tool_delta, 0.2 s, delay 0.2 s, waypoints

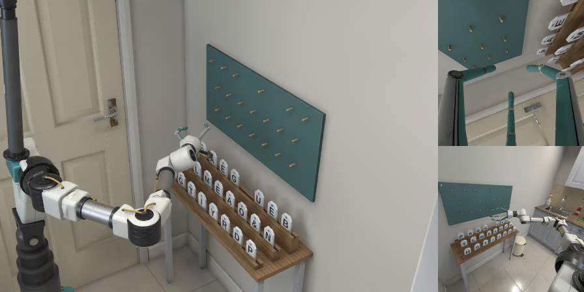R -77 1148 1973, 12 18 98, -75 67 -3, 80, tips 0 -47 200, 40 24 199, -40 24 199. Base. Camera 1536, 1 52 85, 100 -1 0

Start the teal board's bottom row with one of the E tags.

R534536534507500464500t500500500i500500500m500500500 B500499500
